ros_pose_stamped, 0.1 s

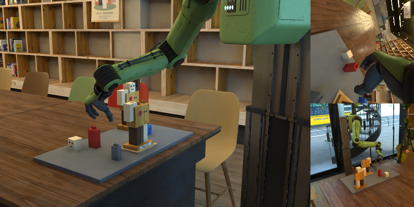R 258 -535 160, -48 -28 -83, 42 -91 6, 60, tips 15 9 124, 24 84 125, 6 84 125, -10 40 66. Base. Camera 714 598 470, -51 -84 -21, -86 52 0
pose: {position: {x: 0.2581, y: -0.5345, z: 0.1596}, orientation: {x: 0.937, y: 0.197, z: -0.275, w: 0.089}}
gripper: {position: 0.0602}
thumb: {thumb_x: 0.0148, thumb_y: 0.0092, thumb_z: 0.1244}
index: {index_x: 0.0241, index_y: 0.0845, index_z: 0.1250}
middle: {middle_x: 0.0063, middle_y: 0.0844, middle_z: 0.1254}
ring: {ring_x: -0.0098, ring_y: 0.0402, ring_z: 0.0660}
base: {forward: 0.0000, left: 0.0000, turn_left: 0.000}

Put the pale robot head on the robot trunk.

pose: {position: {x: 0.2844, y: -0.5704, z: 0.1399}, orientation: {x: 0.949, y: 0.175, z: -0.247, w: 0.084}}
gripper: {position: 0.0600}
thumb: {thumb_x: 0.0149, thumb_y: 0.0093, thumb_z: 0.1244}
index: {index_x: 0.0240, index_y: 0.0839, index_z: 0.1259}
middle: {middle_x: 0.0063, middle_y: 0.0846, middle_z: 0.1254}
ring: {ring_x: -0.0098, ring_y: 0.0410, ring_z: 0.0652}
